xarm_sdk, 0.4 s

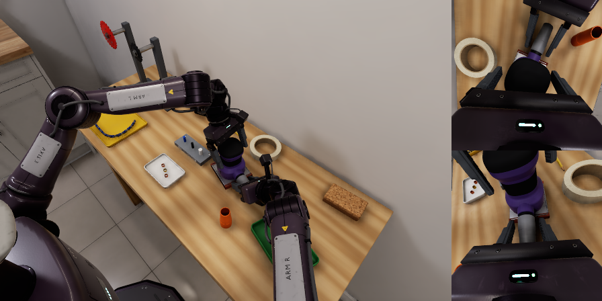R 586 -44 38, 14 76 -63, 94 -29 -15, 52. L 611 27 99, 2 -34 -94, -100 -5 0, 104. Camera 247 -336 706, 45 48 -75, 71 -71 -3
right.set_servo_cartesian([586.1, -43.7, 37.8, -166.7, -49.3, 62.6])
right.set_gripper_position(398)
left.set_servo_cartesian([611.2, 26.8, 99.2, -179.8, -20.1, -87.4])
left.set_gripper_position(804)

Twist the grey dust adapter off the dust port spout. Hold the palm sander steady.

right.set_servo_cartesian([585.9, -43.5, 37.6, -166.6, -49.3, 62.5])
right.set_gripper_position(89)
left.set_servo_cartesian([611.8, 26.7, 99.4, -179.8, -20.1, -87.4])
left.set_gripper_position(495)
